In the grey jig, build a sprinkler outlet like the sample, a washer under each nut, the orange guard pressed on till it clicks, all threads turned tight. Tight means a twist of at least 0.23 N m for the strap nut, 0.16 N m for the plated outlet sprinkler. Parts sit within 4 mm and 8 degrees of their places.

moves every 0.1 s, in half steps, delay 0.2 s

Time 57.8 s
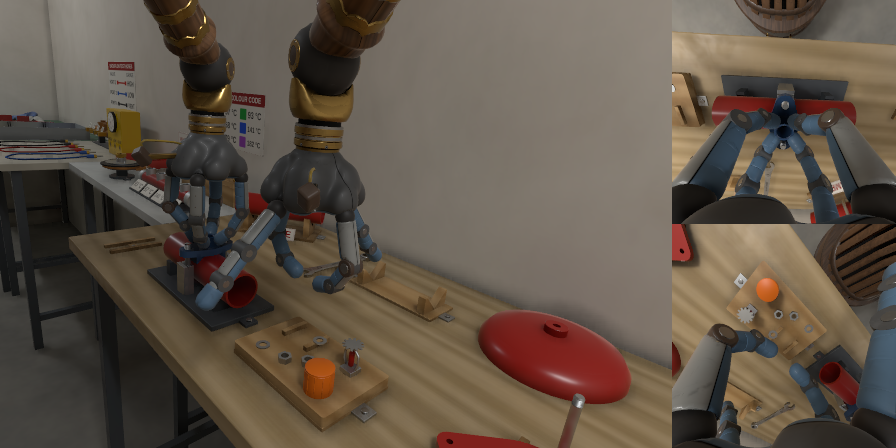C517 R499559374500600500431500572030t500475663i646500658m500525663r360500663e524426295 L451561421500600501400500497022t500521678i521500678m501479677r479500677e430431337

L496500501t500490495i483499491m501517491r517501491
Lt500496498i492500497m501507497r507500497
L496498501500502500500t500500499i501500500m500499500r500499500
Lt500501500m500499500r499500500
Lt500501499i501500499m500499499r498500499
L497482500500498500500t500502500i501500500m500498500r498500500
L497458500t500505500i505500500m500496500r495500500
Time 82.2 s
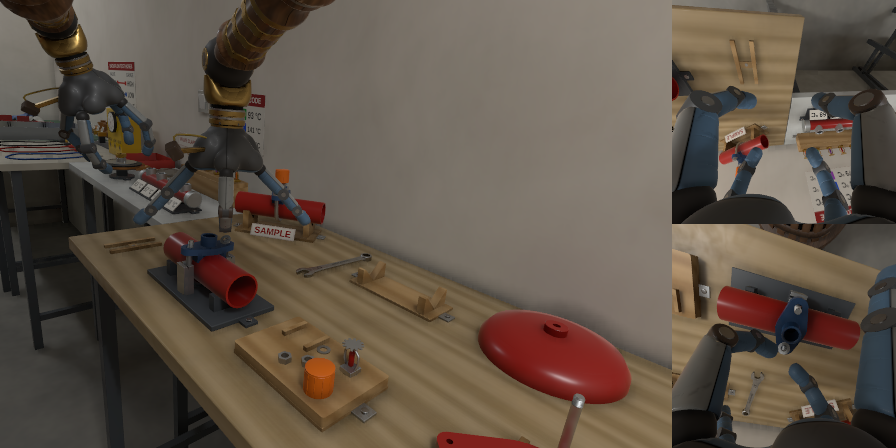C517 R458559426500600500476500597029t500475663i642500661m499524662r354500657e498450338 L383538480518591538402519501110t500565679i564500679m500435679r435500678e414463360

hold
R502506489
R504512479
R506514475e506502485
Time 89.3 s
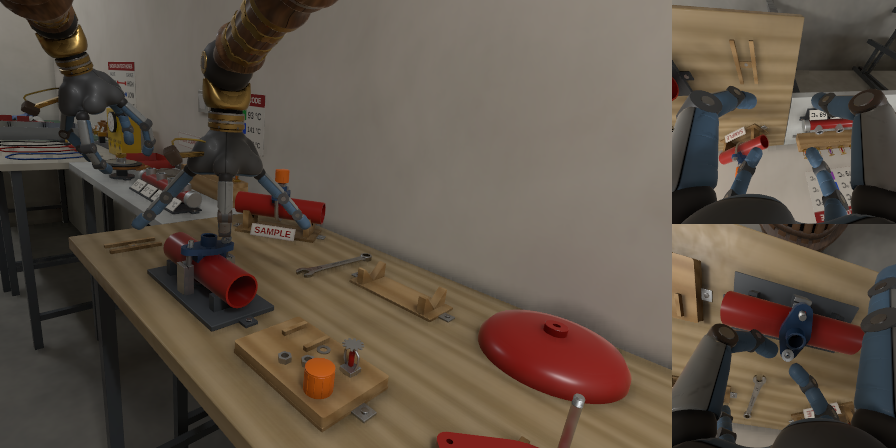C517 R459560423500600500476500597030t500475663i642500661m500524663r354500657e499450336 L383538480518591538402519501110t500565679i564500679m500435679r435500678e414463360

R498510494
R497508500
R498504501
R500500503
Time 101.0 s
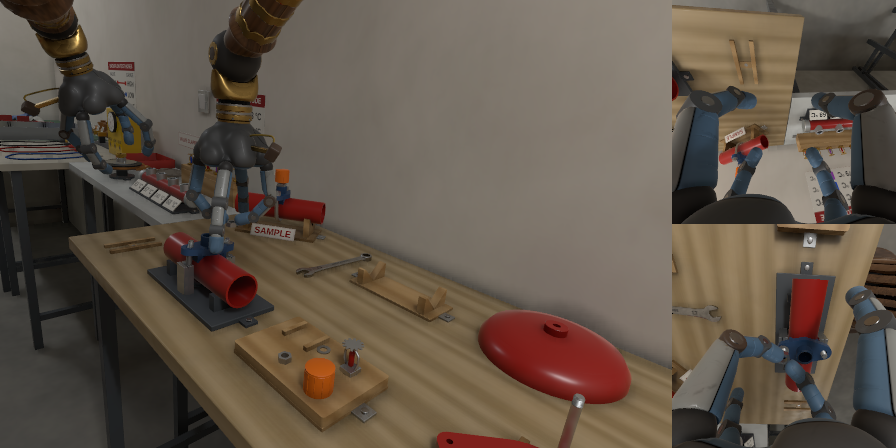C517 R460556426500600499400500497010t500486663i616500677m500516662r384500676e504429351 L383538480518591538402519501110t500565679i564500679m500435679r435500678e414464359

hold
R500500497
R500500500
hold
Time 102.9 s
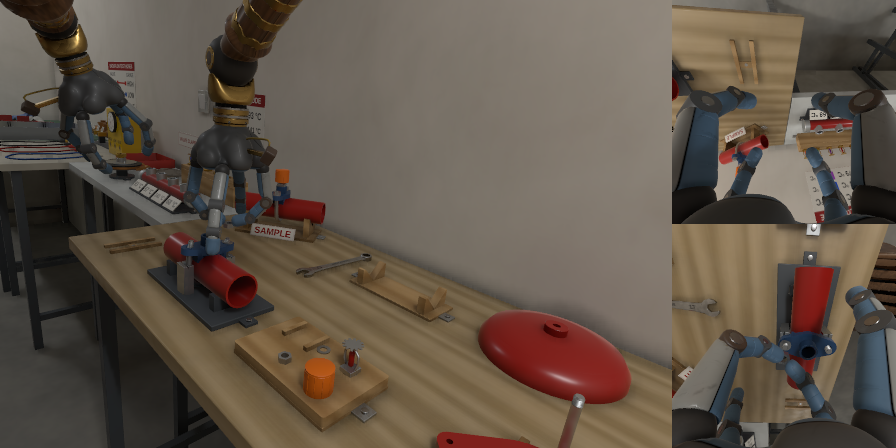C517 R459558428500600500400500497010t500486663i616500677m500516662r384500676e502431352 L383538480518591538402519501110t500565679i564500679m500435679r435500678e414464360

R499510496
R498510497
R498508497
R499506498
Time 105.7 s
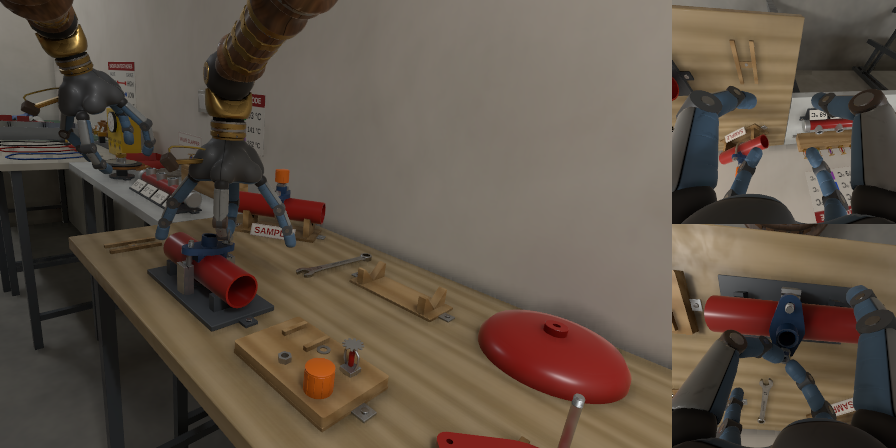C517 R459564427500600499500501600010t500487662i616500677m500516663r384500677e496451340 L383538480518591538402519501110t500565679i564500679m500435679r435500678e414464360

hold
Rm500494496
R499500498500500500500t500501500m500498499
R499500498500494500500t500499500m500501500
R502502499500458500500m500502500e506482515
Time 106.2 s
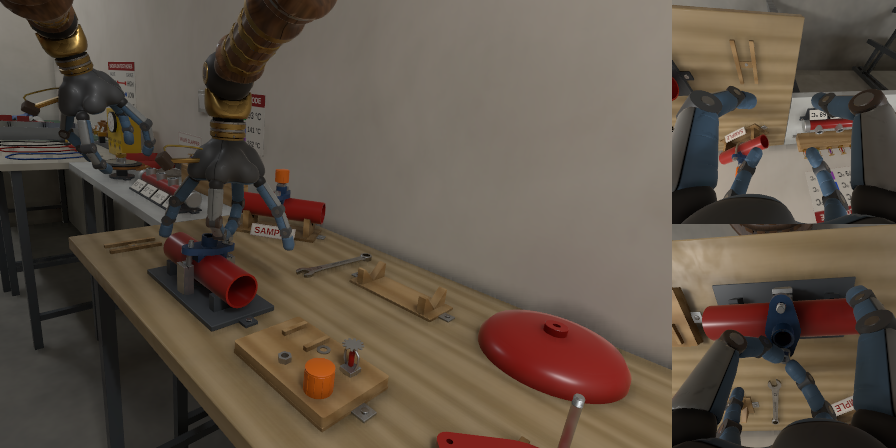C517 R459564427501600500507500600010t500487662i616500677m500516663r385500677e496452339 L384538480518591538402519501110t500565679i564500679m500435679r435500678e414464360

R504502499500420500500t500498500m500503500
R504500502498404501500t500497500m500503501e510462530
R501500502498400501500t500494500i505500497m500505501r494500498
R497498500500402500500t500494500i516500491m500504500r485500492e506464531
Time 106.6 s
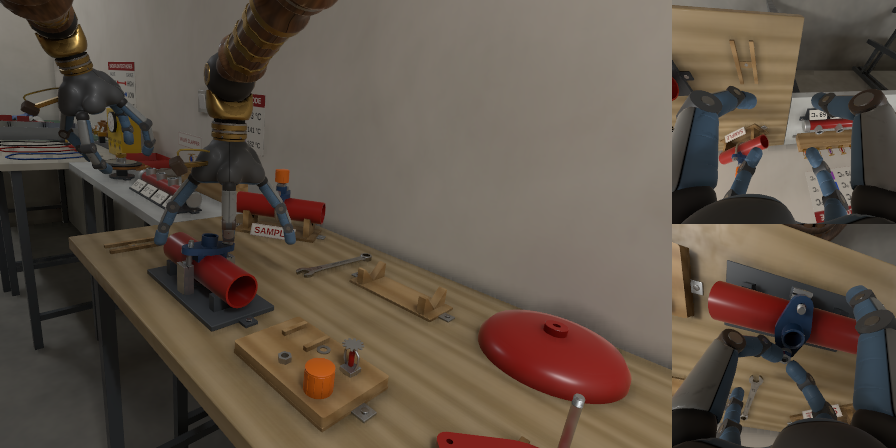C517 R459564427501600500466500594014t500485662i616500677m500519663r385500677e497448341 L383538480518591538402519501110t500565679i564500679m500435679r435500678e414464360

R496498498500404500500i520500488m500501499r483500490
R497498500500404500500t500499500i519500488r484500490
R497498500500404500500i514500490r486500490e501470527
R497498500500420500500i509500493r489500491
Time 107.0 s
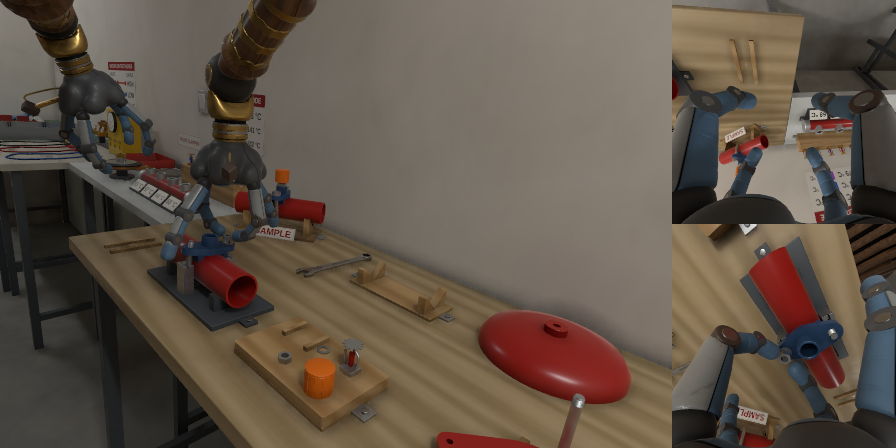C517 R459564428500600500410500544024t500478662i633500667m500522663r370500669e499440348 L383538480518591538402519501110t500565679i564500679m500435679r435500678e414463360

R497498500500454500500i506500495r492500493
R499498498500484500500r495500496
hold
hold
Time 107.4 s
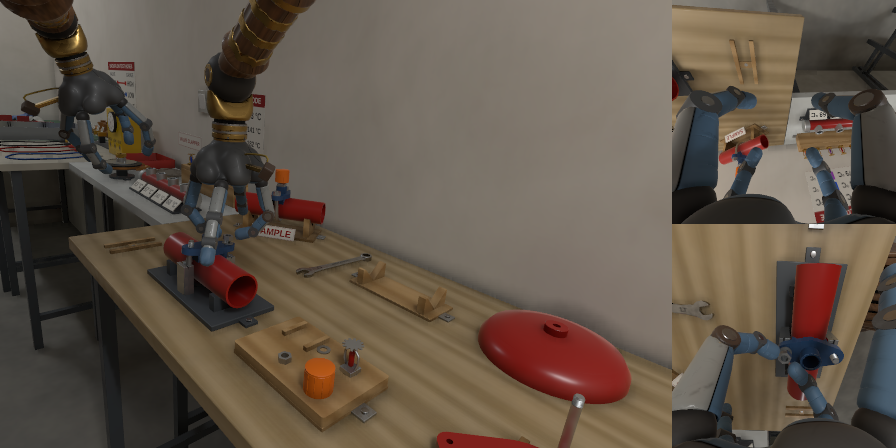C517 R459564428500600500400500497023t500479662i645500659m500521663r356500659e500435352 L383538480518591538402519501110t500565679i564500679m500435679r435500678e414464360

Rt500504500m500496500
R500498497500500500500m500495500
Rt500504500m500495500
R499498498t500505500m500495500
Rt500501499i500500501m500497498
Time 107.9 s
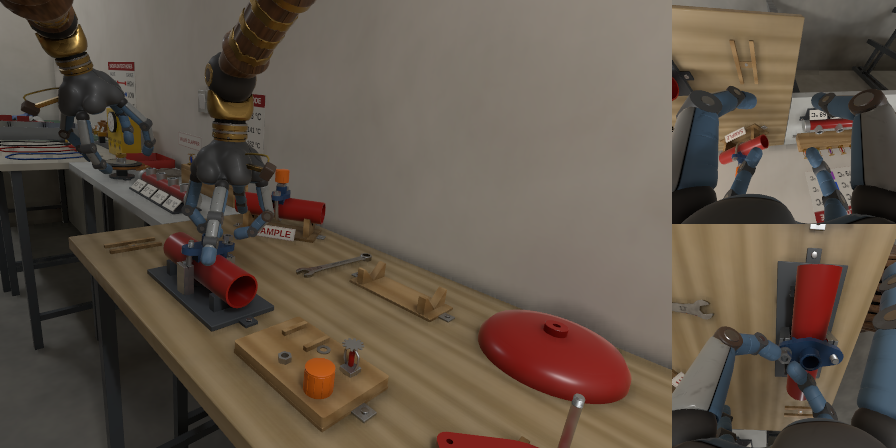C517 R459564428500600500400500496017t500482662i645500658m500519663r355500658e500435352 L383538480518591538402519501110t500565679i564500679m500435679r435500678e414464360

R499498498499508498500t500501498i495500504m500496496r505500504
R499498498500544500500i493500506r507500506e496512495
R500498497500580500500t500504498m500493496r507500506
R500498497500594500500t500505498i499500501r507500506e496530478
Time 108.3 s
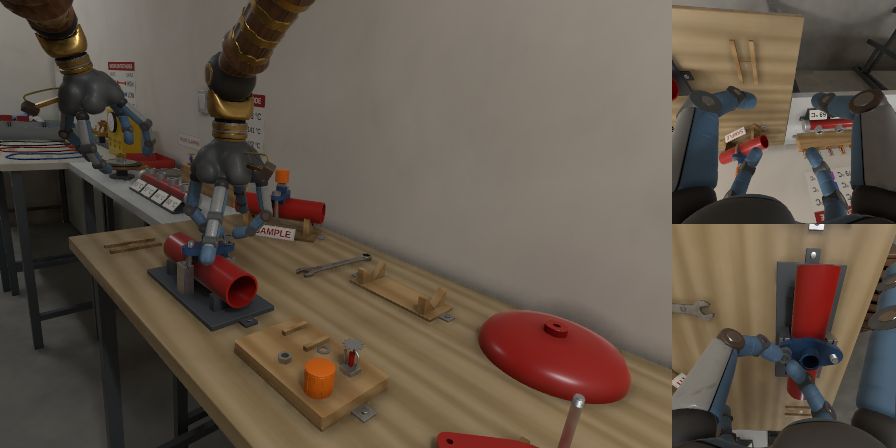C517 R459564428501600500400501499013t500484662i645500659m500517663r356500659e500435352 L383538480518591538402519501110t500565679i564500679m500435679r435500678e414464360

R500500497502596499500i500500499m499492496r508500506
R500500497502598499500t500505497i499500500r507500505e493534478
R499500496500598500500i498500501m498492495r505500504
R499500496500596500500t500505496i492500505m498491494r506500503e487536477
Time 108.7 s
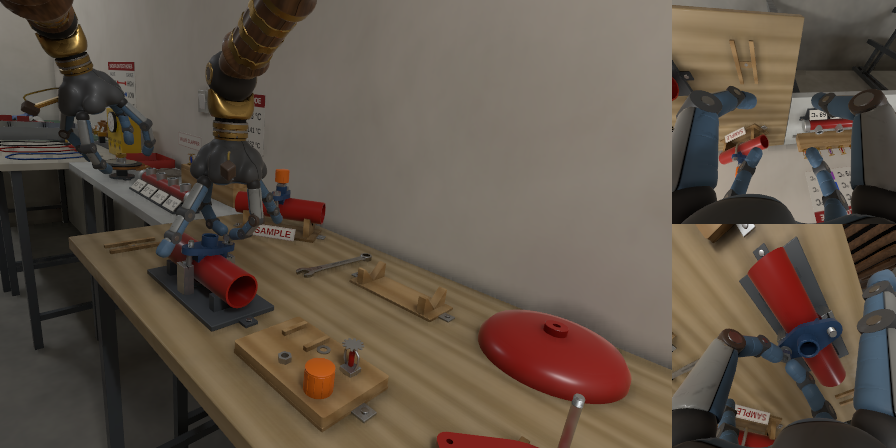C517 R459564428500600500422500562011t500485662i636500666m501515662r365500666e499441347 L383538480518591538402519501110t500565679i564500679m500435679r435500678e414464360

R499500496500598500500t500506496i492500505m498490493r504500502
R499500496502586499500i492500505m498489493r502500501e485532481
R498500497502546499500t500506496i492500505m498488492r507500504
Ri491500505
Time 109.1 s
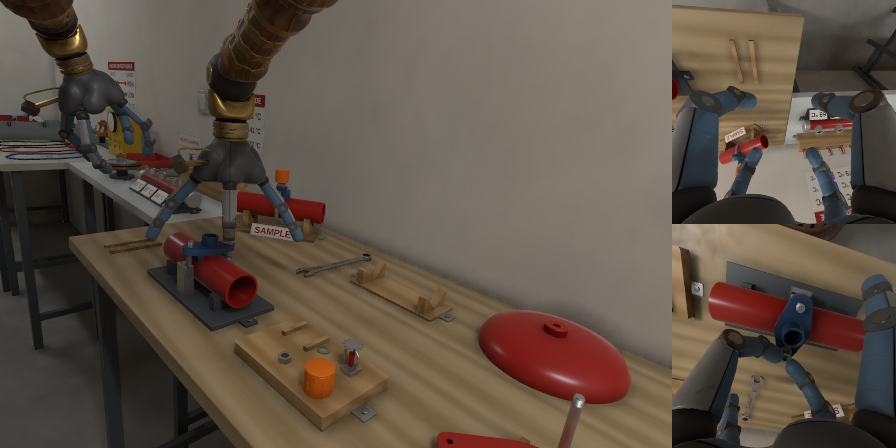C517 R459564427500600499487501599010t500486662i629500670m501516663r373500671e497449341 L383538480518591538402519501110t500565679i564500679m500435679r435500678e414463360

R499502498500500500500
Rr504500502
R499498498i496500501r504500501
hold
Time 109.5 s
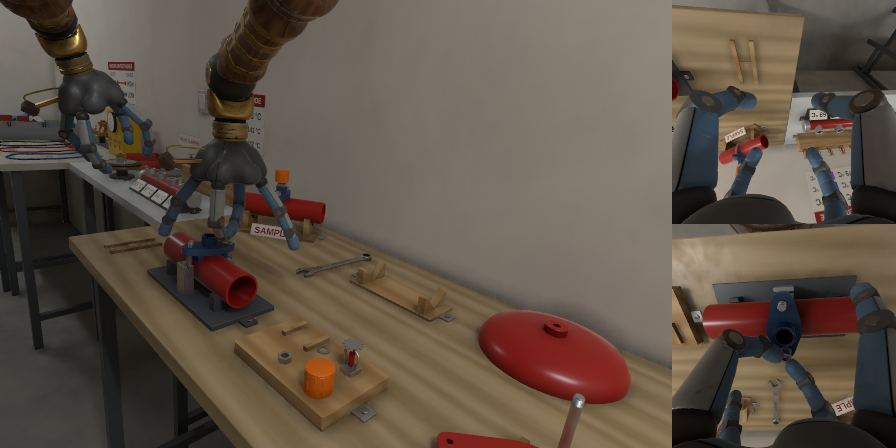C517 R459564427500600500508500600010t500486662i620500675m501516663r379500675e496451339 L383538480518591538402519501110t500565679i564500679m500435679r435500678e414463360

Ri498500501r503500501
hold
Rt500505497m498491494
R499500498t500502499m499497498r499500500
R499502498500494500500t500499500m500501500
R499502498500460500500t500498500
R499500498500420500500t500497500m500503500e509470526
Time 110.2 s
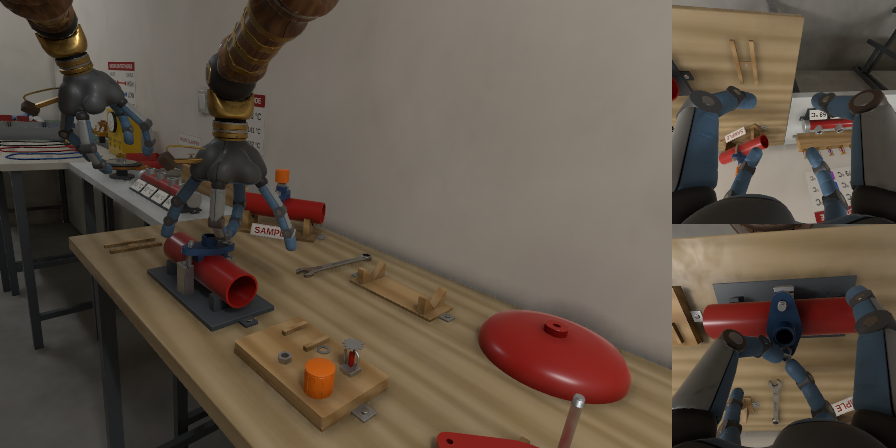C517 R459564427500600500507500600010t500486662i616500677m501516663r383500676e496451339 L383538480518591538402519501110t500565679i564500679m500435679r435500678e414463360

R497500500500404500500t500497500m500503500
R497498500500400500500t500496500i505500497m501505500r495500497e507464532
R497498500500400500500i516500491r484500491
R497496500500404500500t500497501i517500490m500502500r483500490e503466530
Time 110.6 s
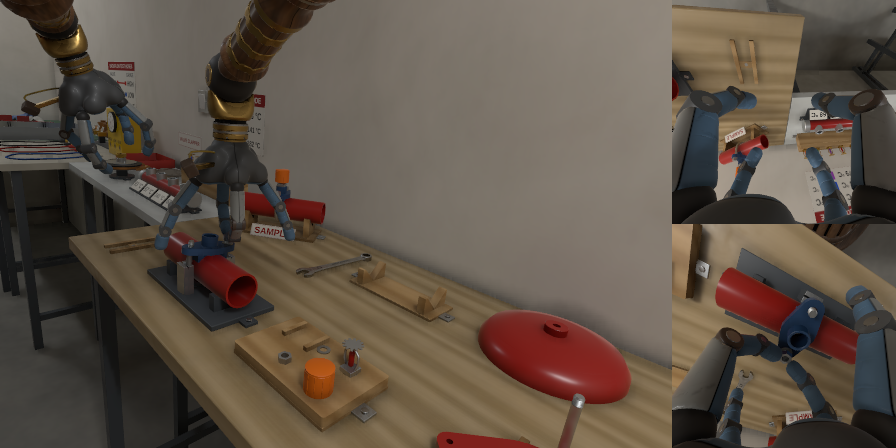C517 R459565427500600500449500586017t500482662i616500677m500519663r382500676e498446343 L384538480518591538402519501110t500565679i564500679m500435679r435500678e414463360

R494498499498404501500i516500490r484500489
R497498500498404501500i513500491r486500490
R497498500500420500500i511500492r490500492e498476524
R497498500500454500500i508500493r494500495
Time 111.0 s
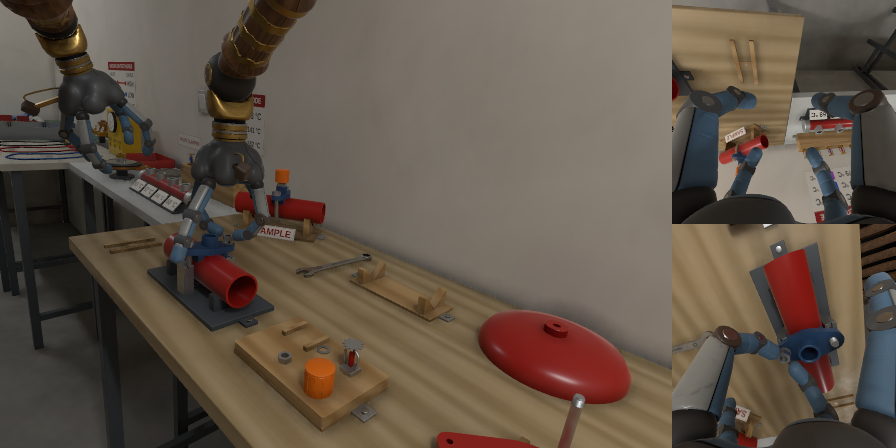C517 R459564428500600500404500527023t500479663i635500666m500522663r363500665e499438349 L383538480518591538402519501110t500565679i564500679m500435679r435500678e414463360

R499498498500484500500i505500496r498500498
Rr497500497
Rr495500496
R499498498
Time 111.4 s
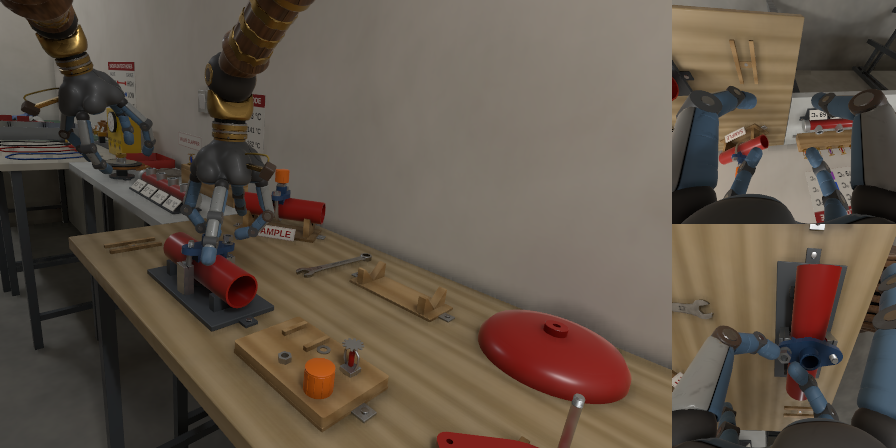C517 R459564428500600500400500496023t500479663i646500658m500522663r358500661e499434352 L383538480518591538402519501110t500565679i564500679m500435679r435500678e414463360

hold
Rt500504500m500495500r499500499
Rt500505500
R499500498t500505500m500494500
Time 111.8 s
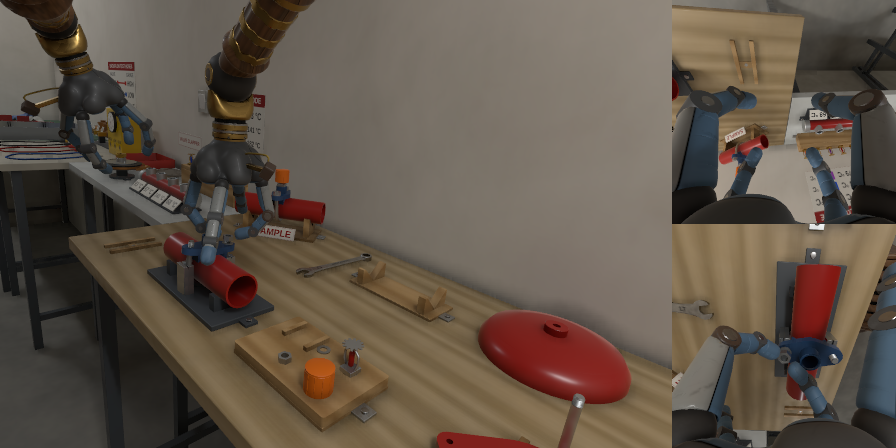C517 R459564428500600500400500497023t500479663i646500658m500522663r354500657e499435352 L383538480518591538402519501110t500565679i564500679m500435679r435500678e414463360

Rt500501500m500498499
Rt500503498i499500501m500495496r503500503
Ri496500503m500495496r505500505
R499498498500516500500i495500504m500495497r505500505
R499498498500554500500t500504498i495500504r504500503
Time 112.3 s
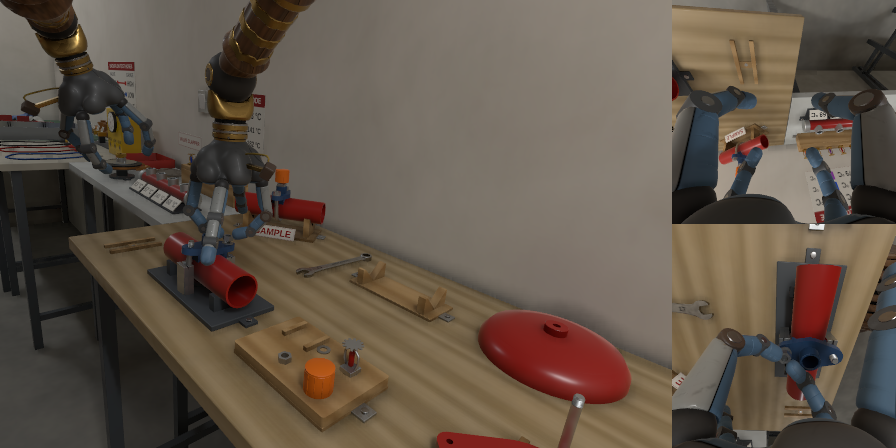C517 R459564428500600500400500497013t500484663i646500658m500517663r354500658e499435352 L383538480518591538402519501110t500565679i564500679m500435679r435500678e414463360

R500500497500586500500t500504497i492500506m500494496r504500503e497528482
R499500496502598499500t500505497i492500506m499493496r503500502
R499500496502598499500t500505496i492500506m499492495r501500500e493534478
R499500496500596500500i492500505m499491494r499500500
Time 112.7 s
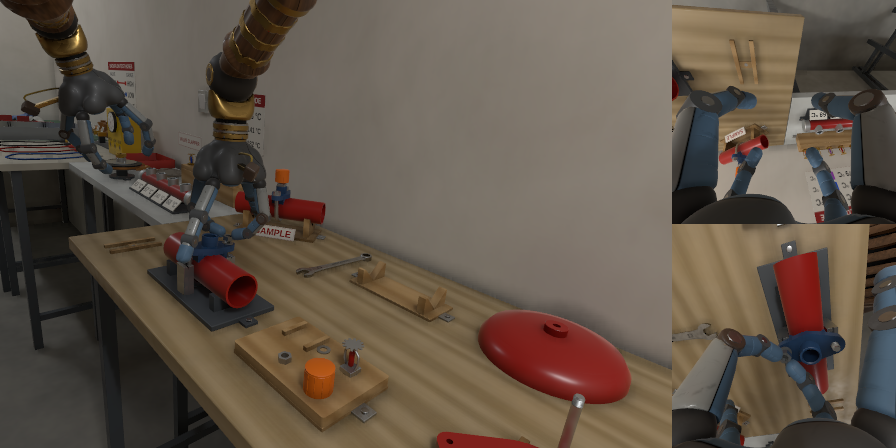C517 R459564428500600500406500534013t500484663i639500663m501517663r363500665e499438349 L383538480518591538402519501110t500565679i564500679m500435679r435500678e414463360

R498500497500596500500t500506496i493500504m500490494r499500499e489536478
R498500497500598500500t500506496i494500504m500489493r499500499
R498500497500598500500i493500504m500488492r503500502e485538476
R498500497502574499500t500507495i493500504m500487491r507500504
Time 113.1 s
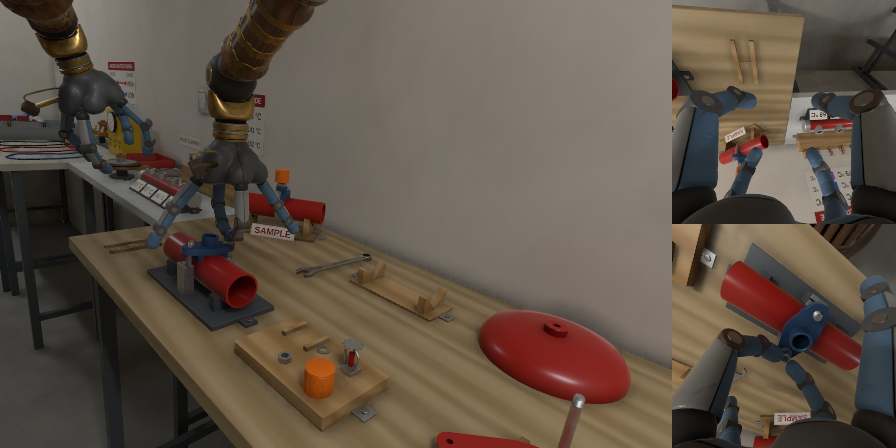C517 R459564427500600500455500590013t500485662i628500670m500517663r367500668e498445344 L383538480518591538402519501110t500565679i564500679m500435679r435500678e414463360

R498500497502534499500
Ri495500502r506500504
Ri496500502r507500504
Ri496500502m501487490r506500503
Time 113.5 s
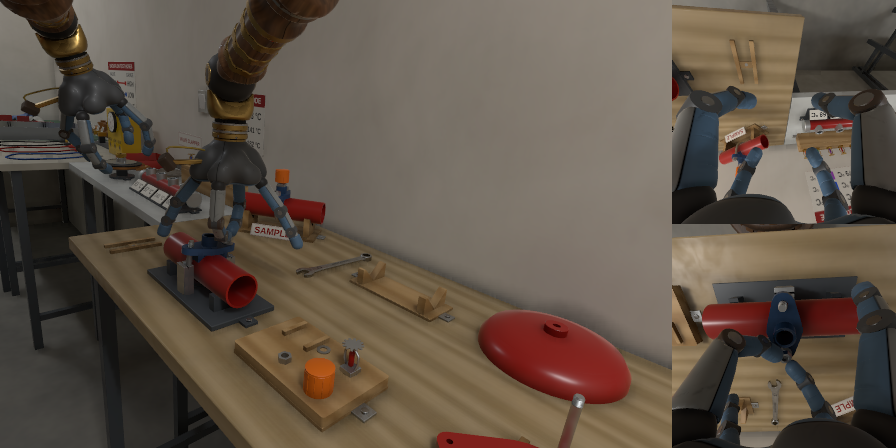C517 R459564427500600500508500600012t500485662i621500675m500517664r373500672e496452339 L383538480518591538402519501110t500565679i564500679m500435679r435500678e414463360

Rt500503498i499500500m500493495r501500500
R499500498500500500500t500500501i502500499m500499500r495500497
R499500498500478500500t500499500m500501500
R499500498500438500500t500498500m500502500e508474524
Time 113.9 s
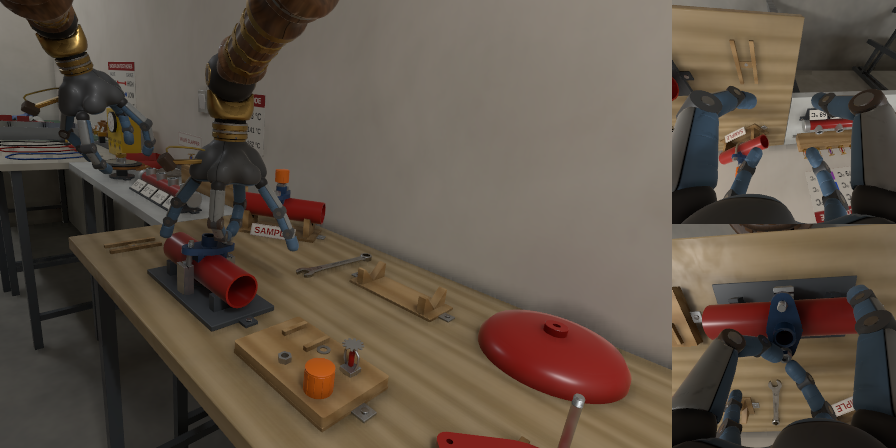C517 R459564427500600500508500600013t500485662i617500677m500517664r379500675e496452339 L383538480518591538402519501110t500565679i564500679m500435679r435500678e414463360

R497500500500410500500t500497500m500503500
R498500501500400500500t500497500m500503500
R497498500500400500500t500497500i505500497m500504500r496500498e505462534
R497496500500402500500t500497500i515500491m501502499r488500492
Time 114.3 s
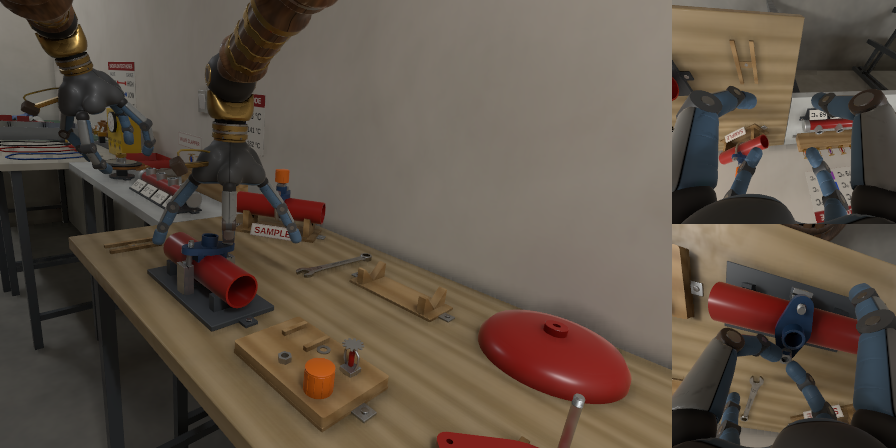C517 R459565427500600500467500594016t500483662i619500676m499519664r374500672e498447342 L383538480518591538402519501110t500565679i564500679m500435679r435500678e414463360

R498496501500404500500i517500490r486500490
R497498500500404500500i516500490r488500490e500470530
R496498498499406498500i512500491r491500493
R497498500499436498500i508500493r494500495
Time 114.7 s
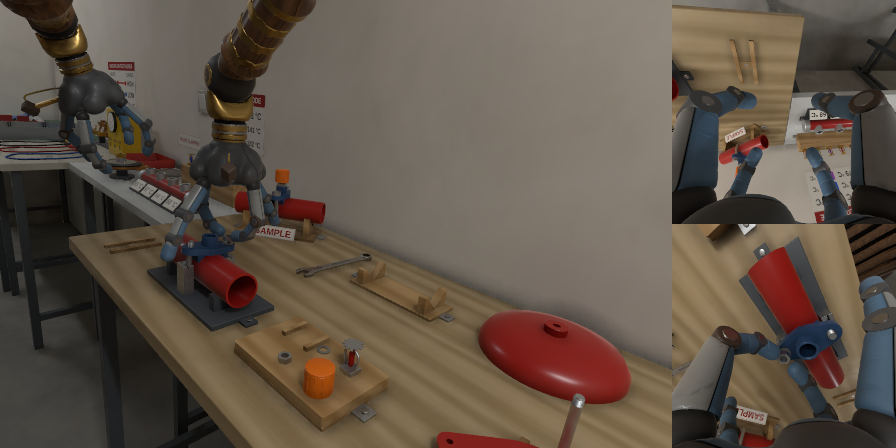C517 R459564428500600500410500545023t500479662i632500668m500522663r364500666e499439348 L383538480518591538402519501110t500565679i564500679m500435679r435500678e414463360

R499498498498474501500
Ri505500496
R499498498500500500500i503500497r497500497
Ri504500496
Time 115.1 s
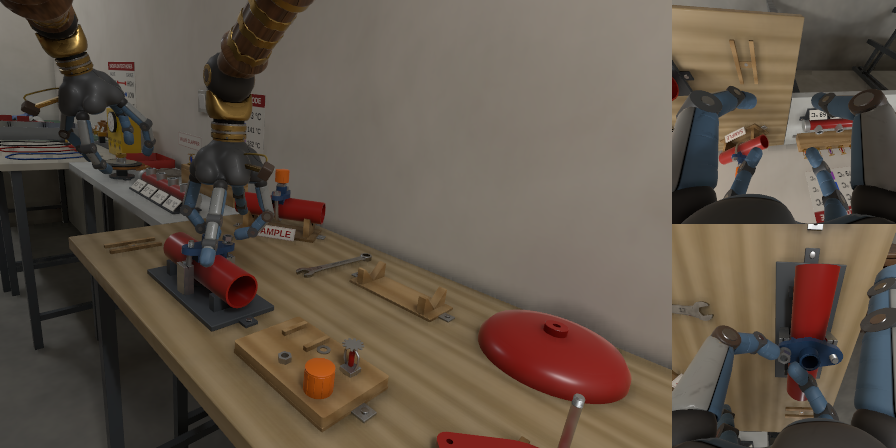C517 R459564428500600500400500497023t500479662i641500662m500522663r356500660e499435352 L383538480518591538402519501110t500565679i564500679m500435679r435500678e414463360

Ri502500498
Rt500501500m500499500r497500497
Rt500504500m500495500r497500497
R500498497500498500500
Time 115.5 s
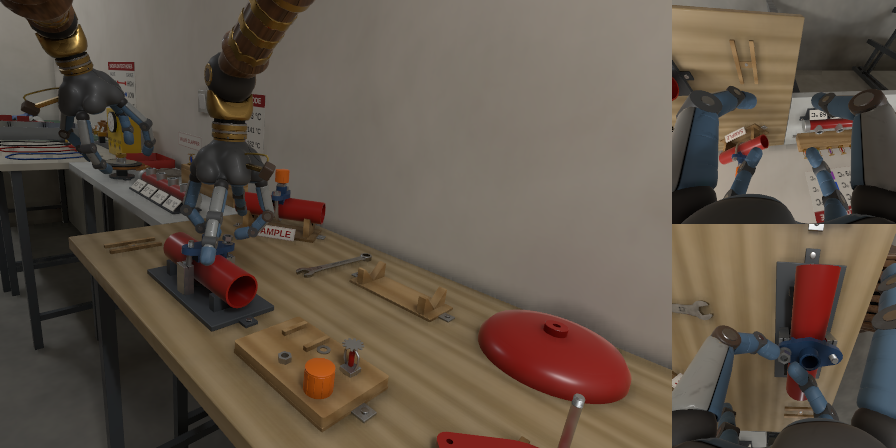C517 R459564428500600500400500497023t500479662i645500658m500522663r357500660e499435352 L383538480518591538402519501110t500565679i564500679m500435679r435500678e414463360

Rt500504500m500495500
Rt500500501m500499499
R499500498500502500500t500502499i498500502m500496497r497500497
R499500498500504500500t500503498i494500505m500495496r500500499
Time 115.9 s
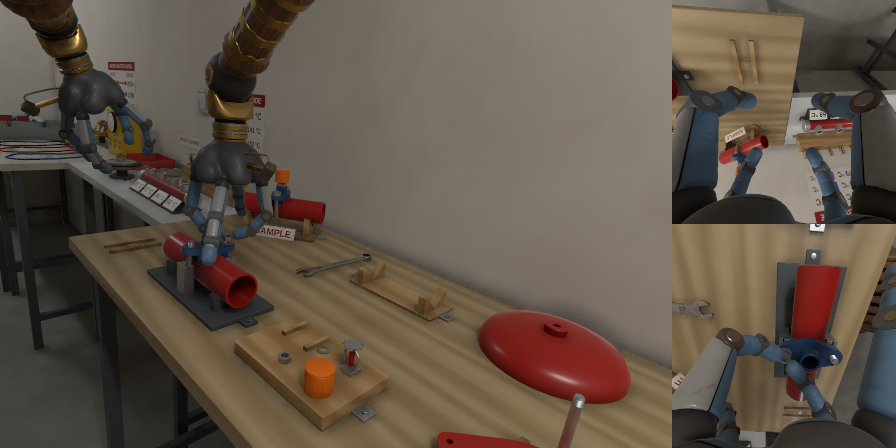C517 R459564428500600499400500496014t500483662i646500657m500517663r358500661e499435352 L383538480518591538402519501110t500565679i564500679m500435679r435500678e414463360

R499498498502534499500i492500506m500495497r501500501
R499498498502574499500t500503498i492500506m500494497r502500502e499520486
R500498497500594500500t500503498i492500506m499494497r502500501
R500498497500598500500t500504497i493500505m499494496r503500502e494532479
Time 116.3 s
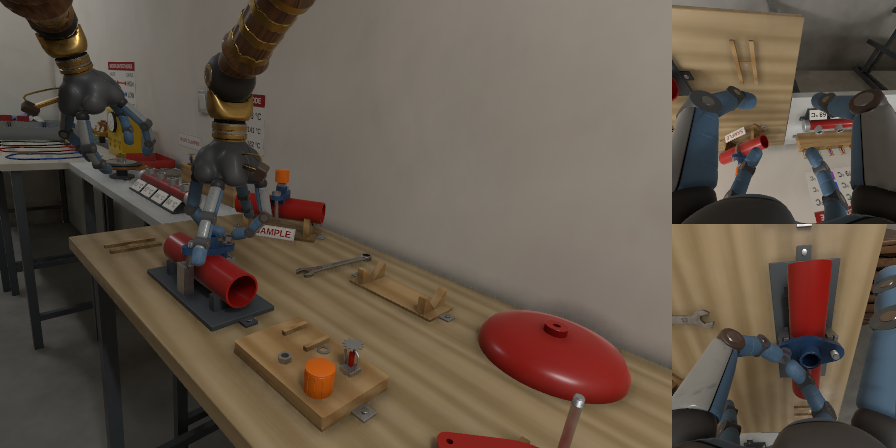C517 R459564428501600500401501516011t500484662i639500663m500515661r361500664e499436351 L383538480518591538402519501110t500565679i564500679m500435679r435500678e414463360

R500500497502598499500t500505497i492500505m499493495r504500503
R500500497502596499500i492500505m500492495r507500505e492534476
R499500496500596500500t500505497i492500505m499491494r507500505
R499500496500598500500t500506496i493500504m499489493e487536477
